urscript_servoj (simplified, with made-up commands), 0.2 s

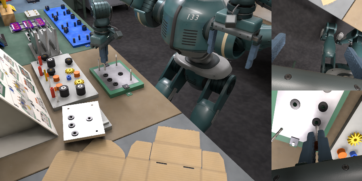R joints 126 44 -116 118 -67 80 -44, 384 -169 103, 0 0 -100, 94 35 0, 6. L joints 156 66 -115 111 -52 115 -133, 308 319 284, 0 0 -100, 0 -100 0, 110. Torso joints 254. Base. Camera 970 606 657, -57 -57 -60, -71 70 0
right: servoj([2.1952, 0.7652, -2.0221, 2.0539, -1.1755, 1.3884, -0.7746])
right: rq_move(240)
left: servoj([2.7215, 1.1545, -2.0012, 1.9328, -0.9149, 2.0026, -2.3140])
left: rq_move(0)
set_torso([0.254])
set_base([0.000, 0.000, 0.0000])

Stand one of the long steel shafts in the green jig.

right: servoj([2.1834, 0.7565, -2.0519, 2.0636, -1.1978, 1.3515, -0.7624])
right: rq_move(254)
left: servoj([2.7205, 1.1557, -2.0019, 1.9350, -0.9161, 2.0009, -2.3136])
